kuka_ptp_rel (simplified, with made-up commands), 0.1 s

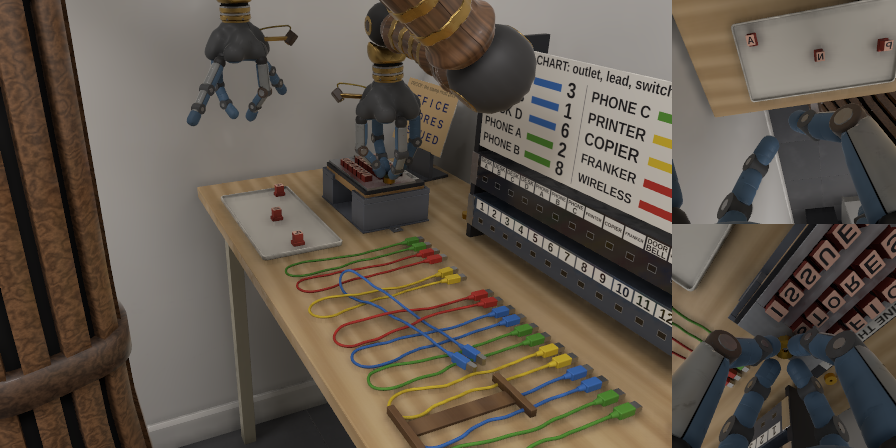R joints 26 49 -87 94 46 -95 88, 625 4 126, 5 -2 -100, 92 -40 5, 17, tips 0 -18 179, 19 0 179, 0 19 179, -19 0 179. L joints -57 87 119 135 -66 -72 25, 452 263 225, 0 0 -100, 28 -96 0, 22, tips 0 21 179, 146 0 158, 0 -21 179, -146 0 157. Torso joints 516. Camera -273 -792 550, 62 66 -42, 73 -69 0

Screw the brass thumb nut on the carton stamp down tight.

R: PTP_REL {A1 0.51, A2 1.89, A3 -2.31, A4 0.37, A5 1.74, A6 2.39, A7 -9.93}
R: GRIP(17.7)
L: PTP_REL {A1 0.02, A2 -0.11, A3 0.14, A4 -0.07, A5 0.17, A6 0.04, A7 -0.02}
L: GRIP(22.0)
SET_torso({t1 1.4})
